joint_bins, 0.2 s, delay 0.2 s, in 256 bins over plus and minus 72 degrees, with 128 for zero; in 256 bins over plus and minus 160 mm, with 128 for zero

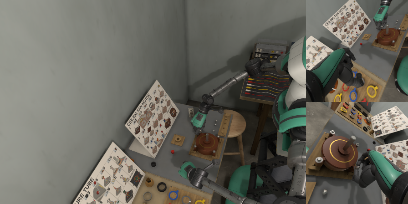R joints 52 34 -80 81 80 -41 -35, 463 -42 58, 0 -1 -100, 31 95 -1, 5, tips 18 33 106, 18 62 108, 7 43 65, -10 41 58, -22 40 52. L joints 73 88 -95 110 107 -36 -25, 400 319 189, -11 -14 -98, -82 58 1, 31, tips 16 -15 107, 16 -78 108, 6 -44 75, -10 -40 66, -22 -39 59. Torso joints 359. Base. Camera 238 836 1235, 37 -62 -70, -91 -39 -13

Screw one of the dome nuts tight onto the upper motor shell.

127 131 127 134 122 135 142 0 128 132 126 128 127 126 128 128 126 128 129 127 128 129 127 128 128 128 128 128 128 128 84 128 128 128 128 128 128 128 128 128 128 128 128 128 128 128 128 128 128 128
